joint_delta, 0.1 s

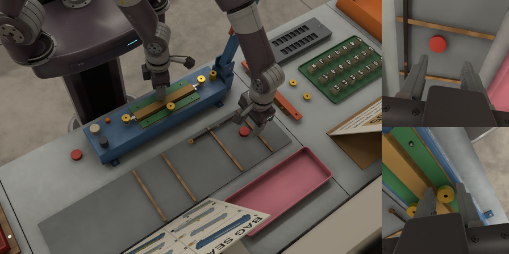R joints -49 18 36 99 0 27 161, 293 78 86, 0 0 -100, -93 38 0, 34. L joints 6 44 20 72 0 45 84, 539 239 79, -1 0 -100, 100 1 -1, 52. Torso joints 680. Base. Camera 868 -244 973, -40 32 -86, 56 83 5

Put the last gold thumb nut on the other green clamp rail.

R500505501498500497230503 L500500500500500500500500 B500500500
